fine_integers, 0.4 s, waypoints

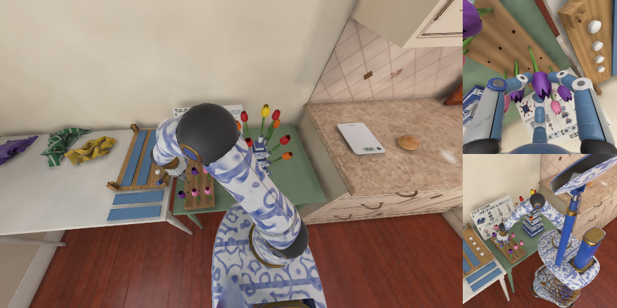R 390 361 206, 31 3 -95, 88 36 30, 28, tips 0 -21 147, 20 12 147, -19 11 147. Base. Camera 12 146 866, 57 -4 -82, -7 -100 0
38981,36111,20569,16206,23884,2997,2842,0,-2138,14682,2040,1155,14666,-1886,1097,14687,0,0,0

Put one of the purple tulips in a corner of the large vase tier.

38991,36071,24629,16185,23888,3073,1362,0,-1208,14291,793,479,14155,-811,450,14172,28,-4,0
